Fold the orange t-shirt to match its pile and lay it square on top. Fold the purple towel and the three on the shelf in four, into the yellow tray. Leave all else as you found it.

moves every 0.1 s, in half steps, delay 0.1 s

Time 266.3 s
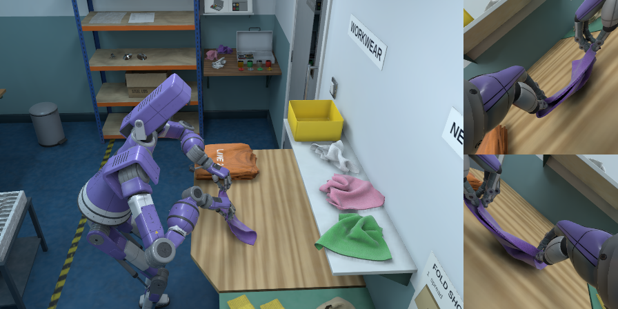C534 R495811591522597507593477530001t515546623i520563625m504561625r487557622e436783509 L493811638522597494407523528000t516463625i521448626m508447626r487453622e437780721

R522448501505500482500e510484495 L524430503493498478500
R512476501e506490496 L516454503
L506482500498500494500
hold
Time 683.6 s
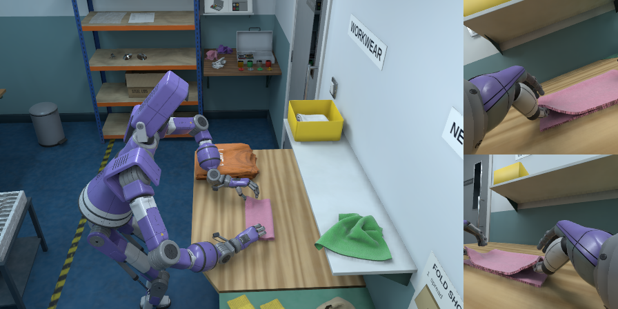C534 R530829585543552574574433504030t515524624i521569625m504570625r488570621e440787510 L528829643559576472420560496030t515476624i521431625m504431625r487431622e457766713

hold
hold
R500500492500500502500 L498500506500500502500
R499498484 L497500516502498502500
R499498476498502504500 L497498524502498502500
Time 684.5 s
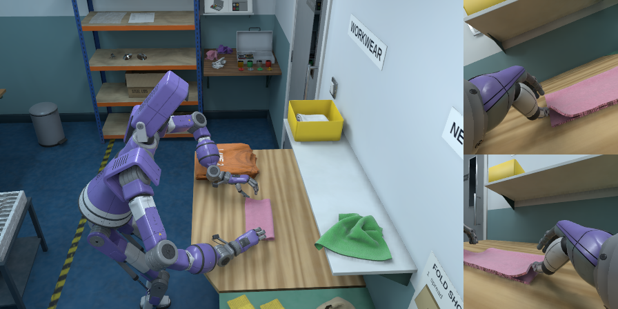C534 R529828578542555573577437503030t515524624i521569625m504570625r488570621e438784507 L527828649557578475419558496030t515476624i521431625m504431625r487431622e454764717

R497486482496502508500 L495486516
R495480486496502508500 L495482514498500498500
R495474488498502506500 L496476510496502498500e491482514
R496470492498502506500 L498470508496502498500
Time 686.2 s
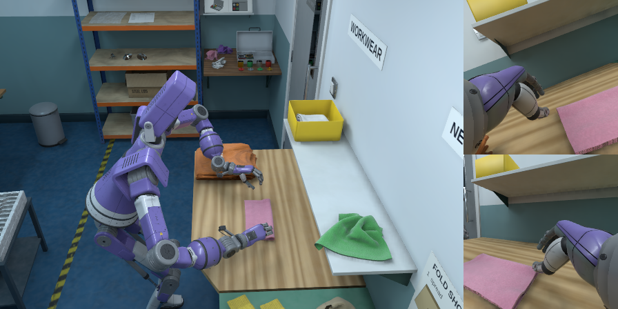C534 R538818575538562569583444505030t515524624i521569625m504570625r488570621e441777501 L536818655559576472420560496030t515476624i521431625m504431625r487431622e457757724

B545502502
B529501502
B512500501
hold
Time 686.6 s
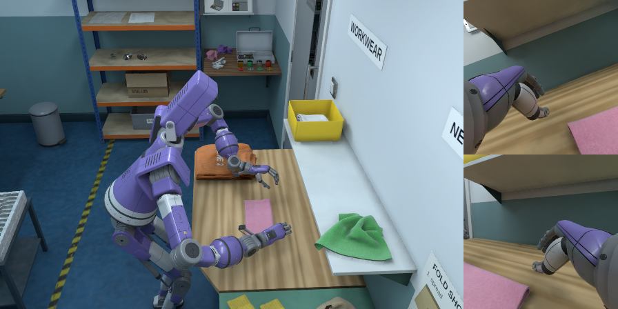C534 R556818577537562569583445505030t515524624i521569625m504570625r488570621e460777502 L554818657558576472420560495030t515476624i521431625m504431625r487430622e475757725

hold
hold
hold
hold
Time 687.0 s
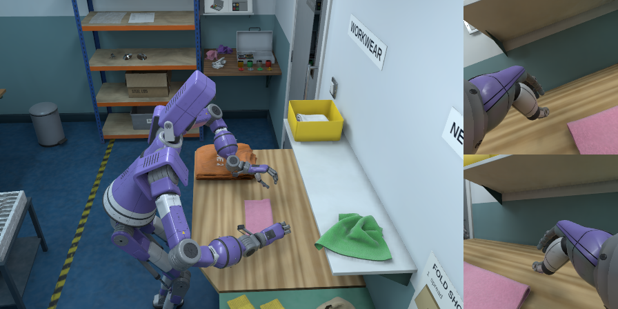C534 R555818577537562569583444505030t515524624i521569625m504570625r488570621e460777502 L552818657559576472420560495030t515476624i521431625m504431625r487430622e475757725

hold
Rt500498500i500502500m500502500r500502500
R500496504496496500500 L500496502
R497492510492492500500 L500494506
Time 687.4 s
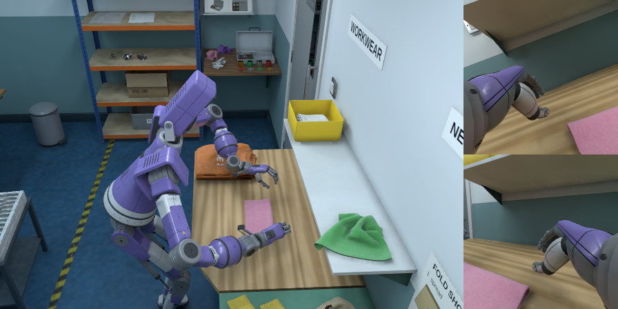C534 R555818577537562569583444505032t515523624i521570625m504571625r488571621e460777502 L552818657559576472420560495030t515476624i521431625m504431625r487430622e475757725

R495488512490490499500 L502490508
R493488514490488499500 L500490508
R493486516488486499500 L500488506498502498500
R493486518486484499500 L500488508
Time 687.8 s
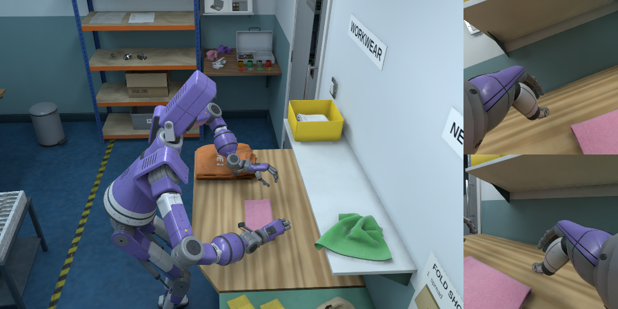C534 R554816579533566568582444514034t515522624i521571625m504572625r488572621e463774501 L553816658559576472420560495030t515476624i521431625m504431625r487430622e474756727

R493486520486484499500 L501488512
R493486524486482499500 L499486512
R493486526484480499500 L499486512
R493486528482480499500 L499484514500502498500
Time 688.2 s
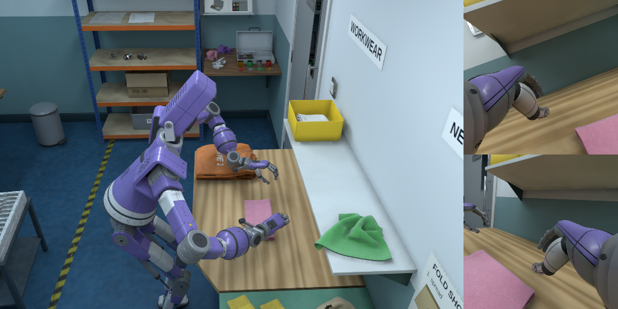C534 R552814583526572564579446529034t515522624i521571625m504572625r488572621e469766500 L553813660559575471421561496030t515476624i521431625m504431625r487430622e472755728

R490486532480478499500 L499484516498502498500
R488488533480478499500 L499484516
R488488535480476499500 L499482518498500498500
R488490537478476501500 L499482518
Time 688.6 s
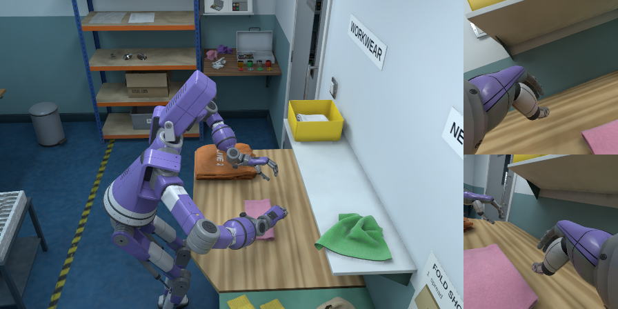C534 R550811590517581556572451550034t515522624i521571625m504572625r488572621e478754502 L552809663560574470421562496030t515476624i521431625m504431625r487430622e468753731

R490490542476476499500 L499482520500502498500
R490494544476476499500 L501482520500502498500
R488496545476474499500 L499482522498502498500
R488498545478474499500 L499484522
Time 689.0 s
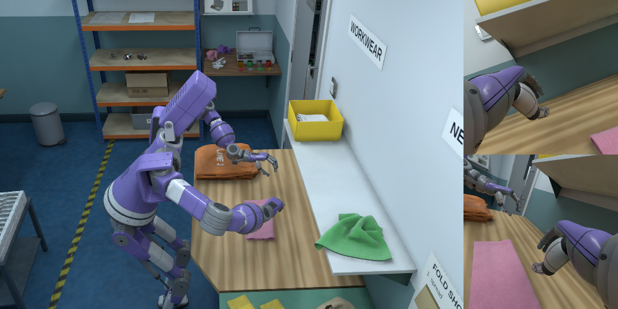C534 R547810598508589544561460569034t515522624i521571625m504572625r488572621e489740509 L552806667561573469422563496030t515476624i521431625m504431625r487430622e464751733

R485500551478472499500 L497482524498502498500
R485502559478472499500 L497480526
R483506565478472497500 L494480530
R480508571478472497500 L492482530498500498500
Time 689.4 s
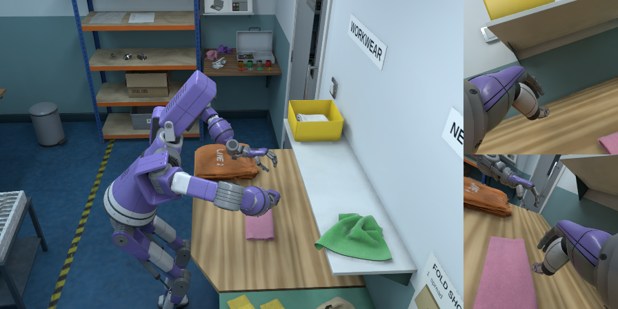C534 R544810608502595531545472585034t515522624i521571625m504572625r488572621e499727523 L552802673561572468423564496030t515476624i521431625m504431625r487430622e459749735

R482510571478474497500 L492482530498500496500
R482512571478474499500 L492482530
R482516569478474499500e522470611 L492484530500502498500
R483516567480474497500e515482601 L493486528498502498500
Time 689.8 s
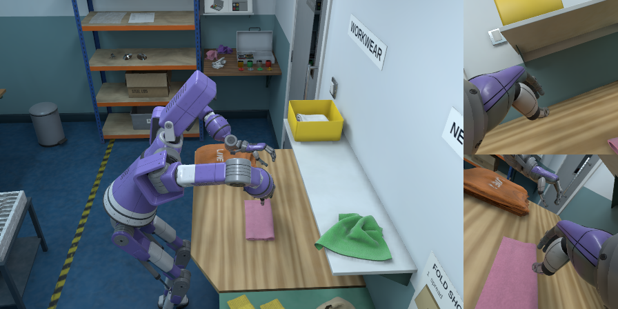C534 R540812621499598517529484594034t515522624i521571625m504572625r488572621e507718545 L550798678563571468424565496030t515476624i521431625m504431625r487430622e452748738

R485518561480474497500e511496591 L495486526
R489516556480474497500e506498586 L495488522498500498500
R492518548480476497500e504508574 L497492518500502498500
R494518540482478497500e501510564 L497492514500502496500
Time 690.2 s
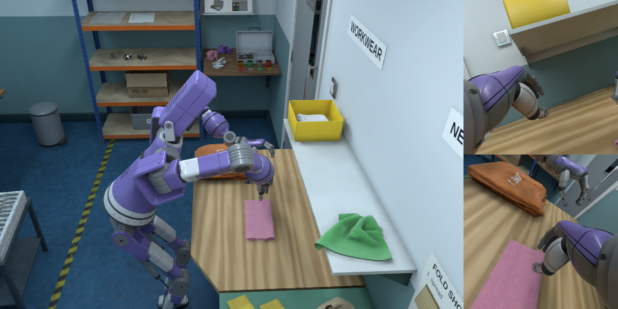C534 R538816633499600503511497599034t515522624i521571625m504572625r488572621e510716565 L549796683563570466425566496030t515476624i521431625m504431625r487430622e447746739

R496518532488486499500 L499494510
R499520524494496500500 L500496508
R499520522496500500500 L500496506
R499522518 L500496506
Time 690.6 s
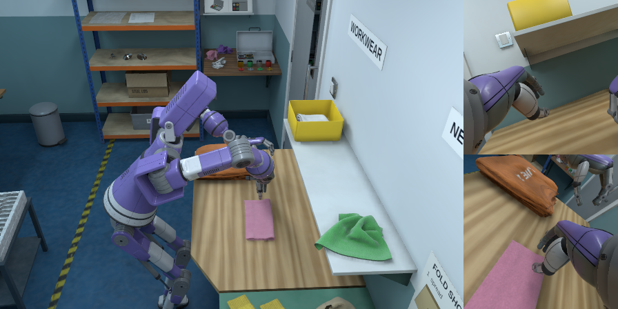C534 R537821640500600493500507600034t515522624i521571625m504572625r488572621e510718576 L549794686564569466426567497030t515476624i521431625m504431625r487430622e445746740

R499522518498500500500e505524516 L500498506
R499522514496500500500e503522510 L500498506
R499522512 L500498504
R499522510498500500500
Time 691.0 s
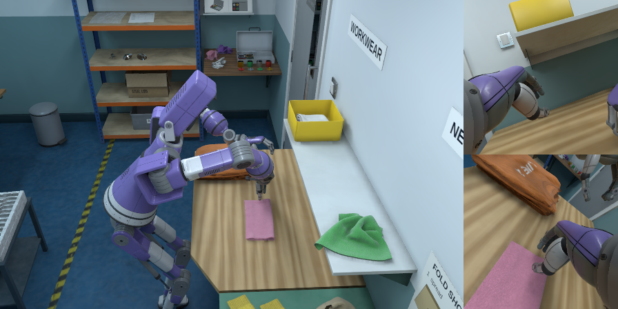C534 R536825643500600490500510600034t515522624i521571625m504572625r488572621e510722580 L549794687564569466426567497030t515476624i521431625m504431625r487430622e444746740

R500520508498500500500 L500496502
R500520506496500500500 L500500502
R500516504e502516504
R500514502
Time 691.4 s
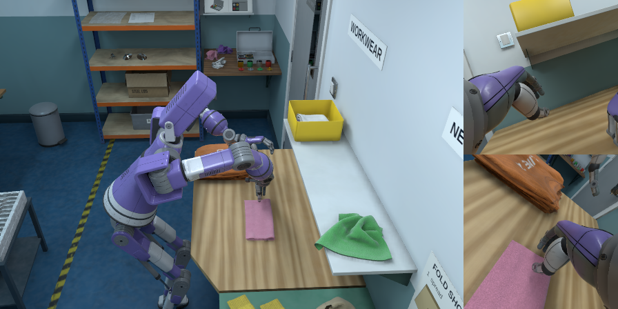C534 R536829645500599489500511599034t515522624i521571625m504572625r488572621e511726583 L549793687564569466426567497030t515476624i521431625m504431625r487430622e443746740

R500508500
hold
hold
hold
R500506500
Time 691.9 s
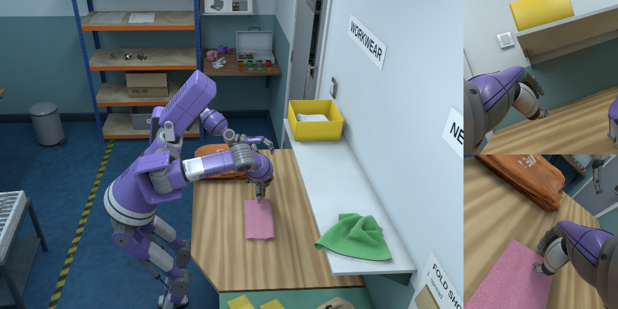C534 R536831645500599488500512599034t515522624i521571625m504572625r488572621e511728583 L549793688564569466426567497030t515476624i521431625m504431625r487430622e444746740

R502512500
R500518500e504520496
R500520500e504522496
R500520500e504522500
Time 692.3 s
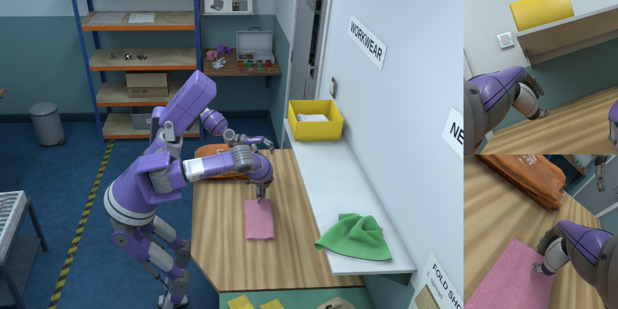C534 R536833645500599488500512599034t515522624i521571625m504572625r488572621e511730583 L549793688564569466426567497030t515476624i521431625m504431625r487430622e444746740

R502514500e502514500
R498510500e502510500
Re500502496
hold
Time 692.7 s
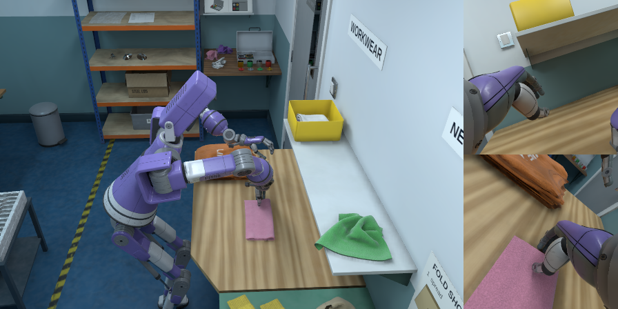C534 R536836645500599488500512599034t515522624i521571625m504572625r488572621e512733582 L549793688564569466426567497030t515476624i521431625m504431625r487430622e444746740

Rt501500501
Rt501502500i500498500m500498500r500498500
Rt500505500i500496500m500496500r500496500
R500502500t500505500m500496500r500496500
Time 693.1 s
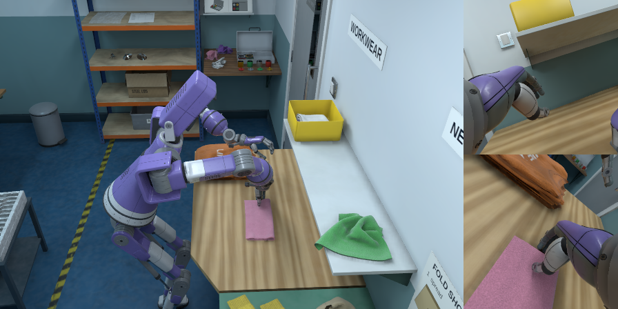C534 R536836645500599488500512599033t515523624i521570625m504571625r488571621e512733582 L549793688564569466426567497030t515476624i521431625m504431625r487430622e444746740

Ri500496500m500496500r500496500
Rt500505500i500496500m500496500r500496500
Rt500505500m500496500r500496500
Rt500506499i500496500m500496500r500496500
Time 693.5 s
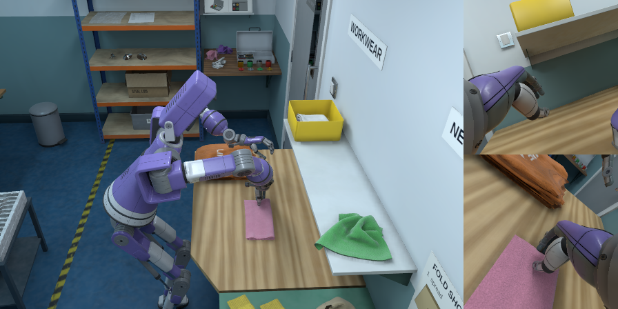C534 R536836645500599488500512599024t515527625i521565625m504565625r488565621e512733582 L549793687564569466426567497030t515476624i521431625m504431625r487430622e444746740

Rt500506499i500496500m500495500r500496500
Ri500496500m500496500r500496500
Rt500505500i500496500m500495500r500496500
Ri500496500m500495500r500496500
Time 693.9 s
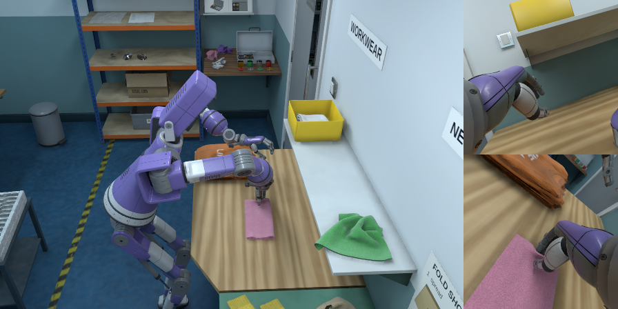C534 R536836645500599488500512599015t515530624i521561625m504560625r488560621e512733582 L549793687564569466426567497030t515476624i521431625m504431625r487430622e444746740

Rt500505500i500496500m500495500r500496500
Rt500507500i500495500m500495500r500496500
Rt500507499i500495500m500495500r500496500
Rt501503499i500494500m500495500r500495500
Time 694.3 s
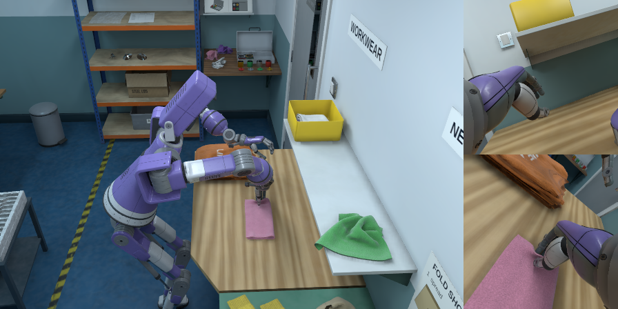C534 R536836645500599488500512599009t514532626i521557626m504555626r488555621e512733582 L549793687564569466426567497030t515476624i521431625m504431625r487430622e444746740

R500502500500500500500i500494500m500494500r500495500
Ri500493499m500493499r500495500
R500504500t500507499i500496499m500498499r500495500
Rt502523493i499489495m501494496r500497500
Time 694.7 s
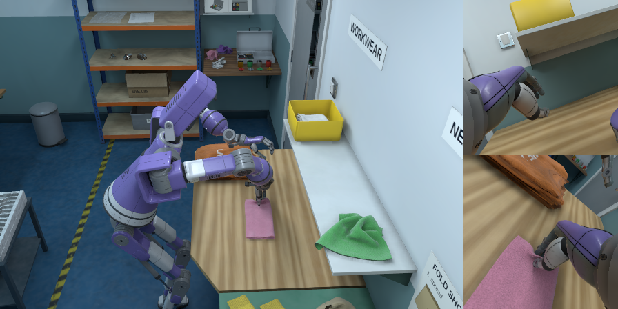C534 R536836645500599488500512599006t515530625i521552626m504550627r487549622e512733583 L549793688564569466426567497030t515476624i521431625m504431625r487430622e444746740

Rt504538484i498481491m501490494
Rt506547475i497476487m501486492e502508492
hold
Rt506545476
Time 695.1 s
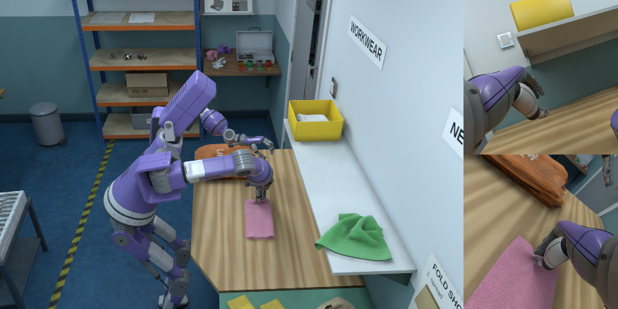C534 R536836645500599488500512599003t515533625i521550626m505551626r487547622e512733582 L549793688564569466426567497030t515476624i521431625m504431625r487430622e444746740

hold
Ri497475487e502508494
Rt506545476m499485492
hold
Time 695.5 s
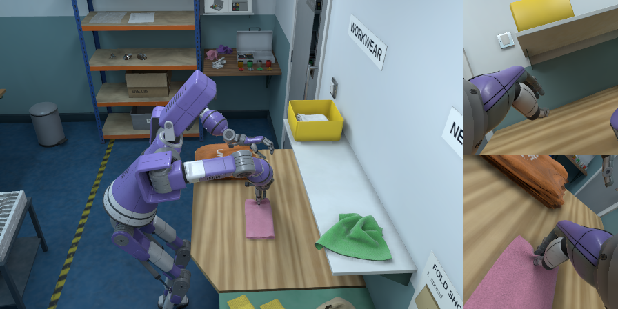C534 R536836645500599488500512599002t515533625i521551626m506551626r487547622e512734581 L549793688564569466426567497030t515476624i521431625m504431625r487430622e444746740

R500504500e503510490
hold
R500506498m500484491
hold
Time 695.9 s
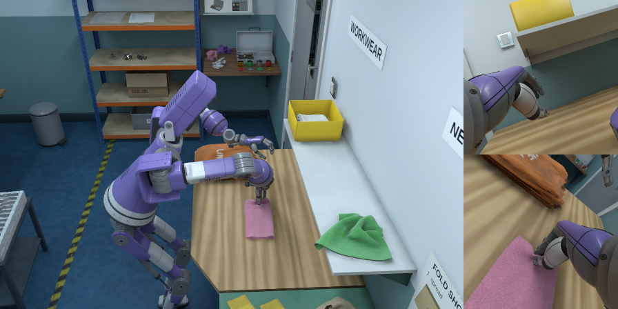C534 R536836645500599488500512599002t515534625i521551626m506551626r487547622e513735580 L549793687564569466426567497030t515476624i521431625m504431625r487430622e444746740

Ri497474486e502510494
Rt506545476
hold
Re502510494
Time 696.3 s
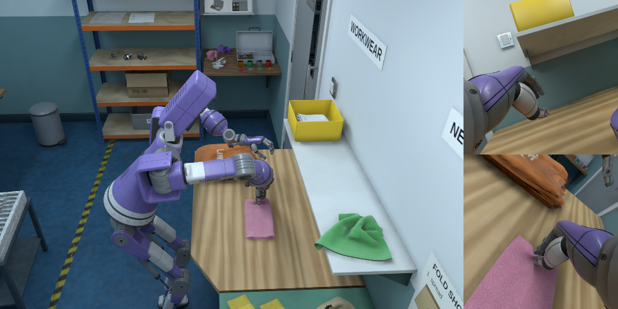C534 R536836645500599488500512599002t515534625i521551626m503550626r487547622e513736579 L549793687564569466426567497030t515476624i521431625m504431625r487430622e444746740

hold
hold
hold
R500498498502500500500
R500488496506500500500e503500476
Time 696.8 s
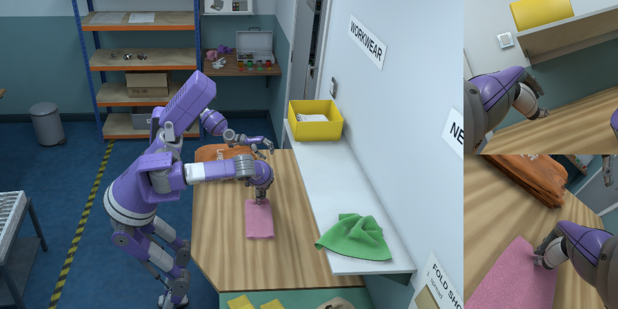C534 R536836645500599488500512599002t515534625i521551626m503550626r487547622e513736579 L549793687564569466426567497030t515476624i521431625m504431625r487430622e444746740

R500478494508500500500e504500460
R500472492510500501500e504498458
R500468494510500501500e502498456
R500466494510500501500e502500456
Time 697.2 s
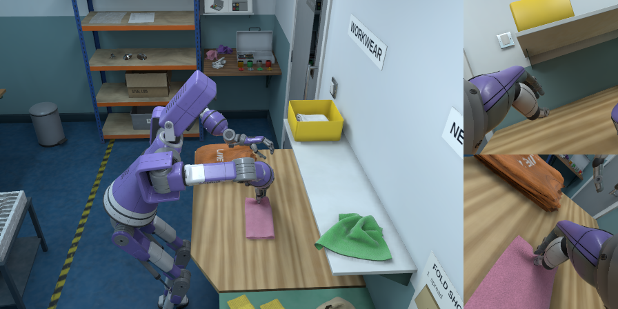C534 R536832644500600493500507600002t515534625i521551626m503550626r487547622e514736572 L549793687564569466426567497030t515476624i521431625m504431625r487430622e444746740

R500472496510500501500e500500460
R500480496508500500500e500502470 L500500500
hold
R500498498
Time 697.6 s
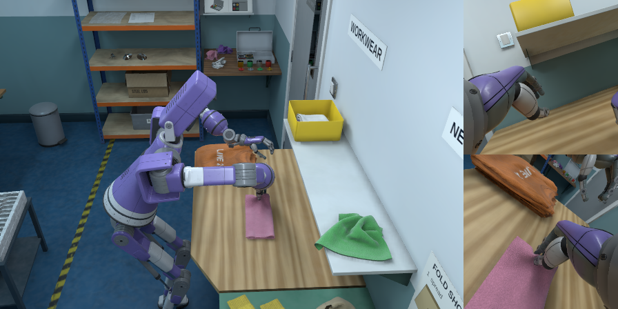C534 R536826644500600500500500600002t515534625i521551626m503551626r487547622e514735565 L549793687564569466426567497030t515476624i521431625m504431625r487430622e444746740

hold
hold
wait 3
R498496496504500500500
R499492490506500500500
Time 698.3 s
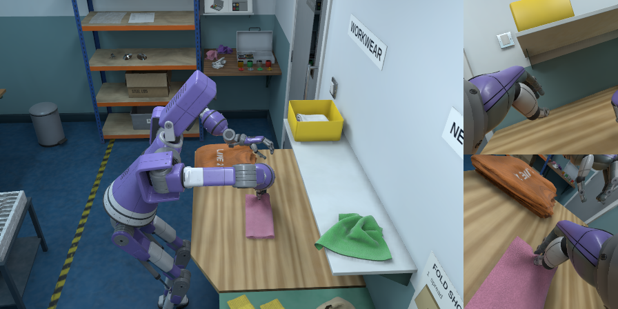C534 R537826643500600500500500600002t515534625i521551626m503551626r487547622e514736564 L549793688564569466426567497030t515476624i521431625m504431625r487430622e444746740

R501488484508500500500
R503488482508500498500
R501486480510500499500
R501484480510502501500
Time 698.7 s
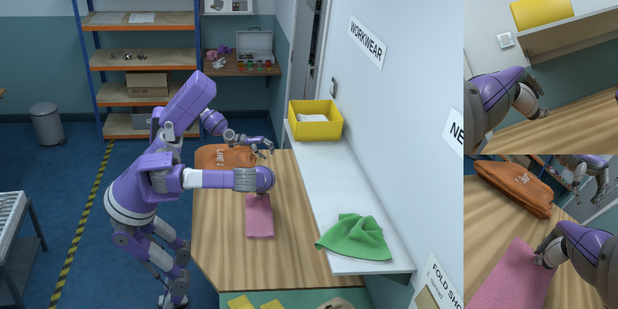C534 R537824641500600505500495600002t515534625i521551626m503551627r487547622e513736558 L549793687564569466426567497030t515476624i521431625m504431625r487430622e444746740

R501486478512502501500
R501486476514500501500
R501486474514500501500
R501484474514500501500
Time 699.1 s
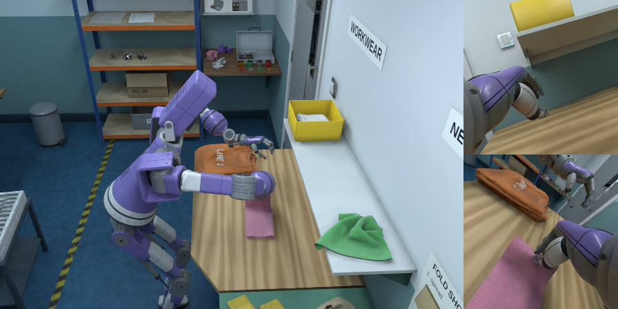C534 R537820637501599513501487599002t515535625i522552626m502551627r487547622e512738549 L549793688564569466426567497030t515476624i521431625m504431625r487430622e444746740

R501484474516500501500
R499486472516500501500
R499486472516500501500
R501484472518502499500
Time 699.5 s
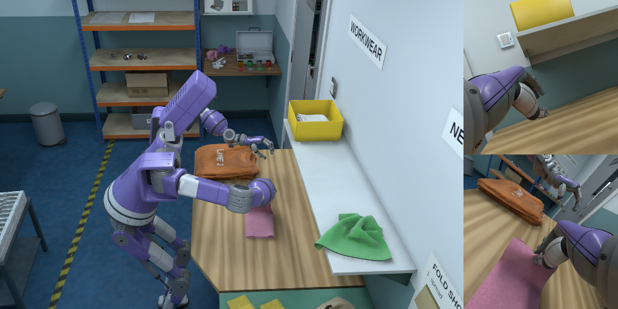C534 R537817632500597524501476597001t515535625i522552626m502551627r487547622e508744538 L549793688564569466426567497030t515476624i521431625m504431625r487430622e444746740

R499484472518500501500
R499484472518500501500
R499486472518500501500
R500488470520500499500
